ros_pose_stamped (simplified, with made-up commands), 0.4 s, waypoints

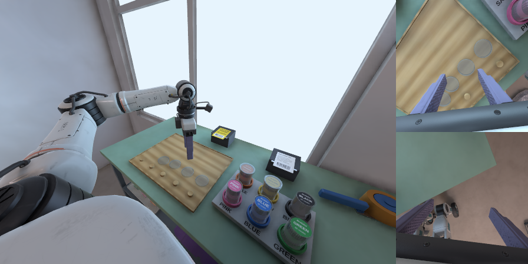R 330 -400 273, 0 0 -100, -42 -91 0, 128. L 412 429 133, 0 -1 -100, -51 -86 0, 72. Base. Camera 131 66 503, 58 63 -52, 73 -68 0
right_pose: {position: {x: 0.3296, y: -0.3998, z: 0.2729}, orientation: {x: 0.977, y: -0.215, z: 0.000, w: 0.001}}
right_gripper: {position: 0.1280}
left_pose: {position: {x: 0.4119, y: 0.4293, z: 0.1327}, orientation: {x: 0.964, y: -0.264, z: 0.001, w: 0.003}}
left_gripper: {position: 0.0723}
base: {forward: 0.0000, left: 0.0000, turn_left: 0.000}

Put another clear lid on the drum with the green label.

right_pose: {position: {x: 0.3295, y: -0.3998, z: 0.2731}, orientation: {x: 0.977, y: -0.215, z: 0.000, w: 0.002}}
left_pose: {position: {x: 0.3828, y: 0.5008, z: 0.0821}, orientation: {x: 0.965, y: -0.264, z: -0.001, w: 0.001}}
